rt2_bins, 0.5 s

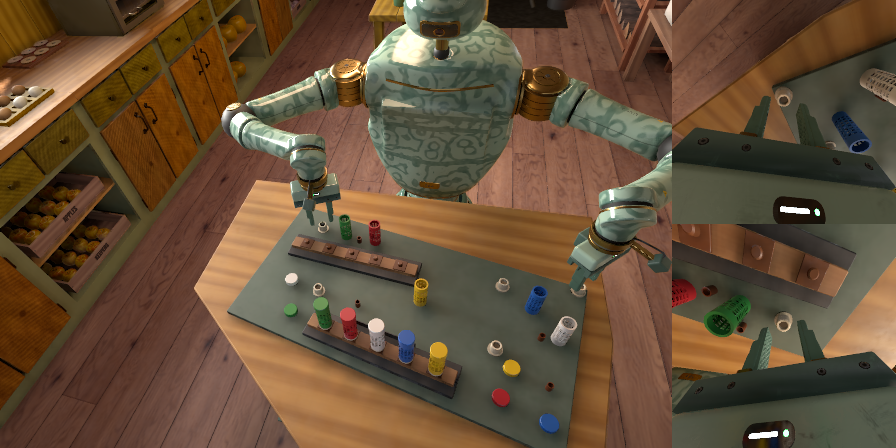R 446 -235 54, 0 0 -100, 45 -89 0, 37. L 504 359 58, 0 0 -100, 72 -69 0, 37. Base. Camera 1092 89 808, -62 -27 -74, -29 95 -11

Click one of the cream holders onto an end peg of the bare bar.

0 128 128 128 128 128 128 169 128 128 108 128 128 128 168 128 128 128
